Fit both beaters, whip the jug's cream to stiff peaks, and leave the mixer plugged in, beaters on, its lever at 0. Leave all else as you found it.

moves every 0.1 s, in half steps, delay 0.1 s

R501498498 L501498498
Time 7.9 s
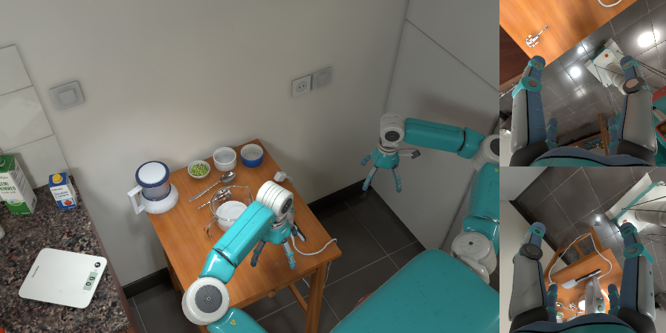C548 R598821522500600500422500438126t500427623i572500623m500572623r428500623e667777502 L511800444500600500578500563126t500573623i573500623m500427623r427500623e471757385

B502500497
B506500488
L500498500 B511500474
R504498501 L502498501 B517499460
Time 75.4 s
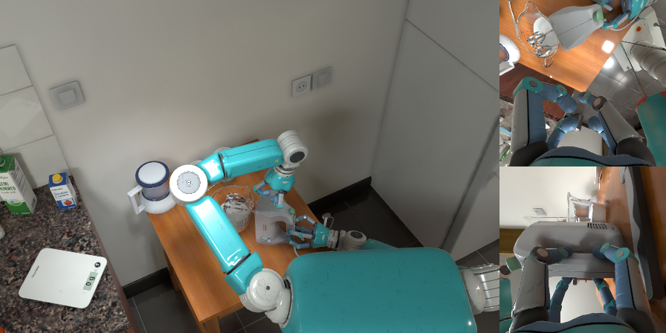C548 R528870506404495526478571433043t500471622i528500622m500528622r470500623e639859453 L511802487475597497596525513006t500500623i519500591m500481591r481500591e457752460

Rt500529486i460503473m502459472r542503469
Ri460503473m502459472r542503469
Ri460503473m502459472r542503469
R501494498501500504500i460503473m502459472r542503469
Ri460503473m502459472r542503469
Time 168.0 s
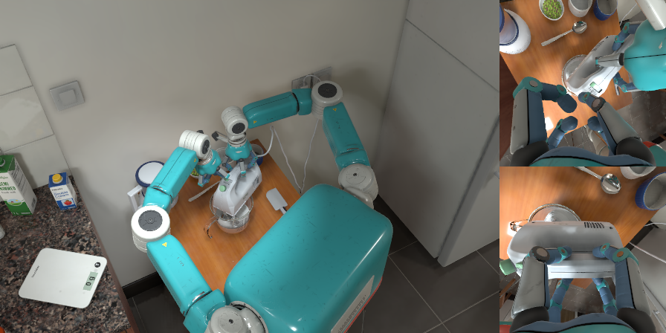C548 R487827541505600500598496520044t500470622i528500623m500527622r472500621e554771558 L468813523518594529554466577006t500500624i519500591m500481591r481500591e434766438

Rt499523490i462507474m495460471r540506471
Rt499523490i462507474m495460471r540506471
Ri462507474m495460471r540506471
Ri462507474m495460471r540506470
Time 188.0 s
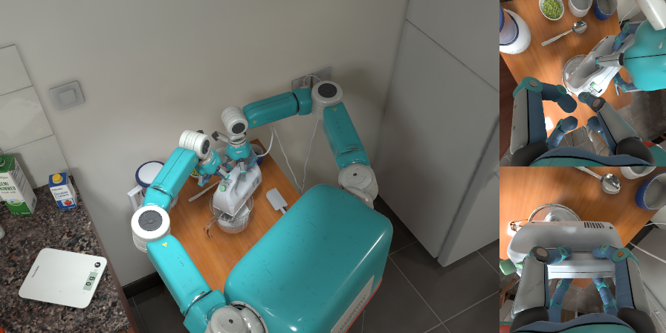C548 R487827541505600500598496520044t500470623i528500623m500527622r472500621e554771558 L468813523518594529554466577006t500500624i519500591m500481591r481500591e434766438

Ri462508474m495460473r540507472
Ri462508474m495460473r540507472
Ri462508474m495460473r540507472
Ri462508474m495460473r540507472
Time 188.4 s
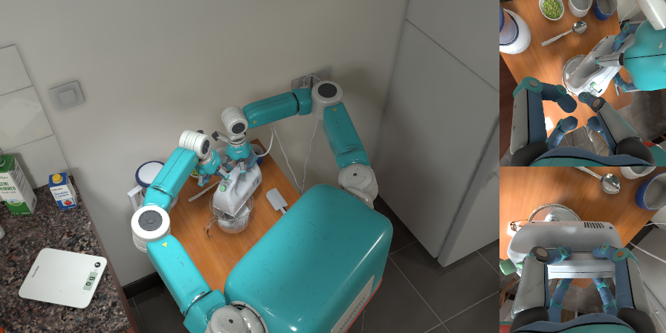C548 R487827541505600500598496520044t500470623i528500623m500527622r472500621e554771558 L468813523518594529554466577006t500500624i519500591m500481591r481500591e434766438

Ri462508474m495460473r540507472
Ri462508474m495460473r540507472
Ri462508474m495460473r540507472
Ri462508474m495460473r540507472
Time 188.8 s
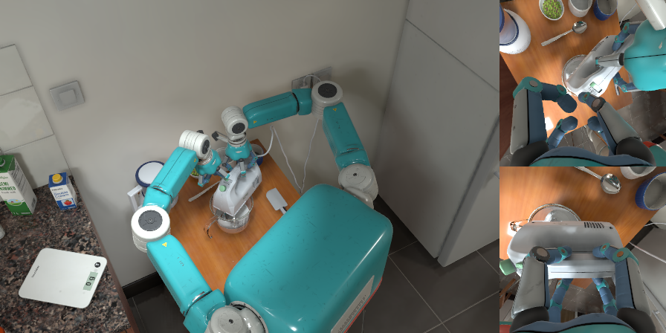C548 R487827541505600500598496520044t500470623i528500623m500527622r472500621e554771558 L468813523518594529554466577006t500500624i519500591m500481591r481500591e434766438

Ri462508474m495460473r540507472
Ri462508474m495460473r540507472
Ri462508474m495460473r540507472
Ri462508474m495460473r540507472
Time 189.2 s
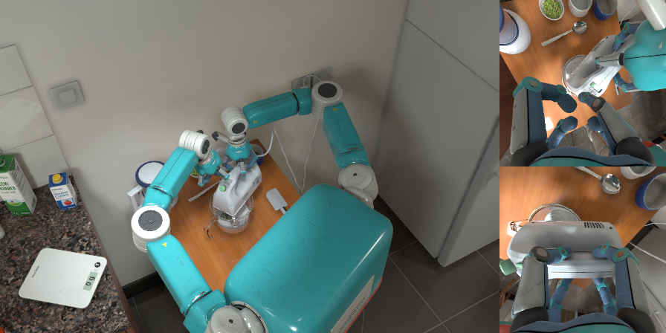C548 R487827541505600500598496520044t500470623i528500623m500527622r472500621e554771558 L467813523518594529554466577006t500500624i519500591m500481591r481500591e434766438

Ri462508474m495460473r540507472
Ri462508474m495460473r540507472
Ri462508474m495460473r540507472
Ri462508474m495460473r540507472
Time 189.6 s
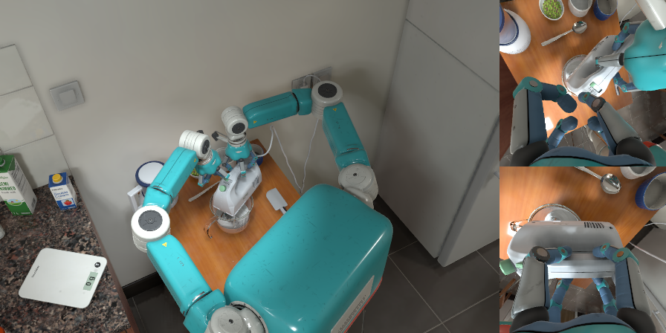C548 R487827541505600500598496520044t500470623i528500623m500527622r472500621e554771558 L467813523518594529554466577006t500500624i519500591m500481591r481500591e434766438

Ri462508474m495460473r540507472
Ri462508474m495460473r540507472
Ri462508474m495460473r540507472
Ri462508474m495460473r540507472
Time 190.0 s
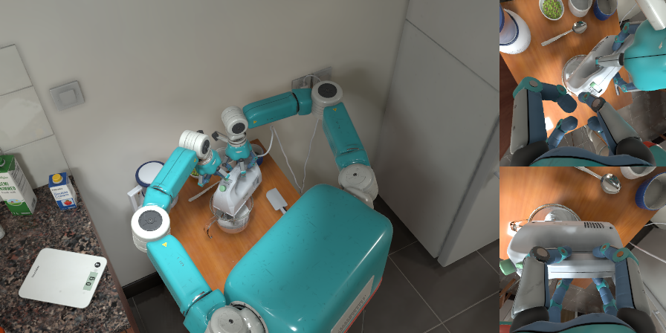C548 R487827541505600500598496520044t500470623i528500623m500527622r472500621e554771558 L468813523518594529554466577006t500500624i519500591m500481591r481500591e434766438

Ri462508474m495460473r540507472
Ri462508474m495460473r540507472
Ri462508474m495460473r540507472
Ri462508474m495460473r540507472
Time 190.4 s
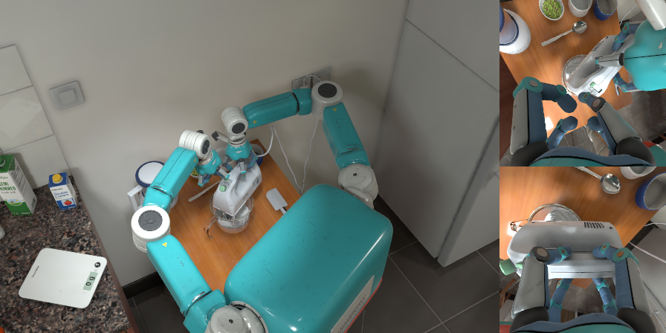C548 R487827541505600500598496520044t500470623i528500623m500527622r472500621e554771558 L468813523518594529554466577006t500500624i519500591m500481591r481500591e434766438

Ri462508474m495460473r540507472
Rt499523490i462508474m495460473r540507472
Rt499523490i462508474m495460473r540507472
Ri462508474m495460473r540507472
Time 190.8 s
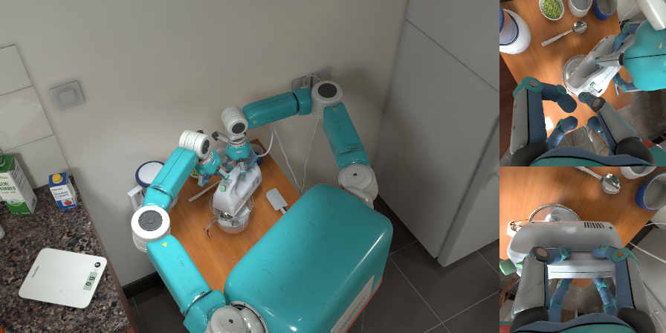C548 R487827541505600500598496520044t500470623i528500623m500527622r472500621e554771558 L468813523518594529554466577006t500500624i519500591m500481591r481500591e434766438

Ri462508474m495460473r540507472
Ri462508474m495460473r540507472
Ri462508474m495460473r540507472
Ri462508474m495460473r540507472
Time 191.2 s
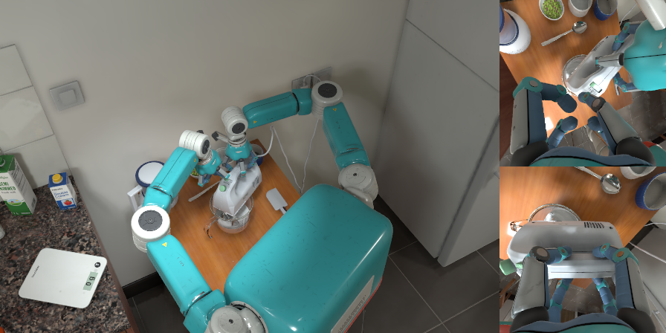C548 R487827541505600500598496520044t500470622i528500623m500527622r472500621e554771558 L467813523518594529554466577006t500500624i519500591m500481591r481500591e434766438

Ri462508474m495460473r540507472
Ri462508474m495460473r540507472
Ri462508474m495460473r540507472
Ri462508474m495460473r540507472
